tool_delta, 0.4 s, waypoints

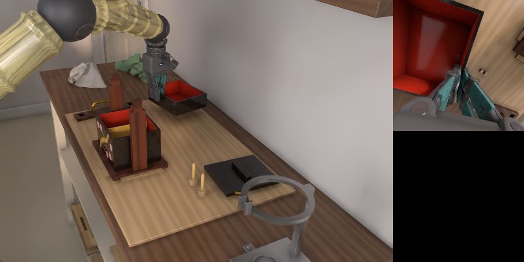R -116 576 1277, 0 100 0, -77 0 -64, 5. Base. Camera 1517, 2 49 87, 100 -4 0

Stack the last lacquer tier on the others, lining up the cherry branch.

R533539427501500447496 B500500500
